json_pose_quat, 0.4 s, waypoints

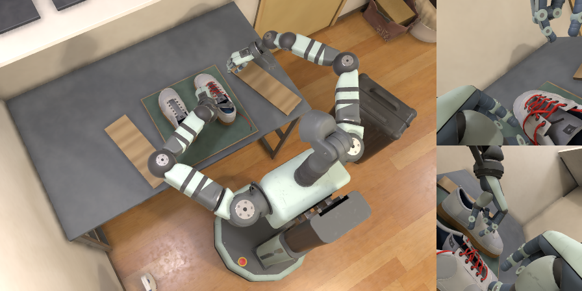R 582 -91 939, 4 31 -95, 26 92 30, 9, tips 13 24 105, 13 54 105, 5 37 63, -8 34 56. L 555 39 887, 14 -34 -93, -98 8 -18, 6, tips 12 -26 104, 13 -52 105, 5 -37 62, -8 -34 55. Base. Camera -35 455 2260, 26 -23 -94, -52 -85 6
{"right": {"position": [0.582, -0.091, 0.939], "rotation": [0.001, -0.135, -0.979, -0.156], "gripper": 0.009, "thumb": [0.013, 0.024, 0.105], "index": [0.013, 0.054, 0.105], "middle": [0.005, 0.037, 0.063], "ring": [-0.008, 0.034, 0.056]}, "left": {"position": [0.555, 0.039, 0.887], "rotation": [0.060, 0.654, -0.734, 0.176], "gripper": 0.006, "thumb": [0.012, -0.026, 0.104], "index": [0.013, -0.052, 0.105], "middle": [0.005, -0.037, 0.062], "ring": [-0.008, -0.034, 0.055]}, "base": [0.000, 0.000, 0.000]}

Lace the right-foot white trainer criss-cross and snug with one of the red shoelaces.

{"right": {"position": [0.582, -0.092, 0.939], "gripper": 0.010, "thumb": [0.012, 0.024, 0.105], "index": [0.012, 0.055, 0.105], "middle": [0.005, 0.037, 0.062], "ring": [-0.008, 0.033, 0.055]}, "left": {"position": [0.551, 0.023, 0.897], "rotation": [0.009, 0.676, -0.730, 0.099], "thumb": [0.012, -0.026, 0.105], "middle": [0.005, -0.036, 0.062]}}
